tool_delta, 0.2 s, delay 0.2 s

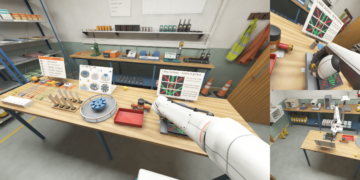R 220 580 438, 4 100 3, 66 -5 75, 19, tips 22 46 177, 34 86 179, 9 87 178, -14 57 94, -30 55 85. Base. Camera 655, 0 59 81, 100 0 0

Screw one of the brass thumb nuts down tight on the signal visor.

R500501500500499535482t501512496i499492497m500491497r500500494l501502494 B500500500
